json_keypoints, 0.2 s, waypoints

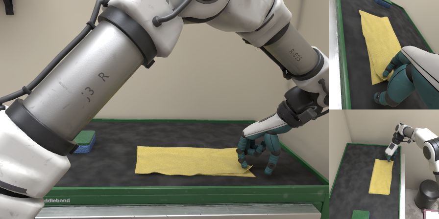R 612 -586 21, -3 -3 -100, 64 77 -4, 25, tips 15 19 124, 15 75 125, 6 43 73, -10 40 66. Camera 47 -321 324, 96 -7 -28, -6 -100 3
{"arm": {"points": [614.7, -582.6, 140.9, 597.0, -603.6, 21.9, 626.0, -569.1, 20.1], "thumb": [15.1, 18.8, 124.3], "index": [15.0, 74.8, 125.4], "middle": [6.5, 43.0, 73.3], "ring": [-10.0, 40.2, 65.8]}}

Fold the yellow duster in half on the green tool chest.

{"arm": {"points": [611.9, -585.4, 139.9, 593.0, -608.7, 21.5, 622.4, -573.7, 18.7], "thumb": [15.0, 18.3, 124.3], "index": [15.2, 74.6, 125.3], "middle": [6.5, 43.4, 74.2], "ring": [-10.0, 40.7, 66.3]}}
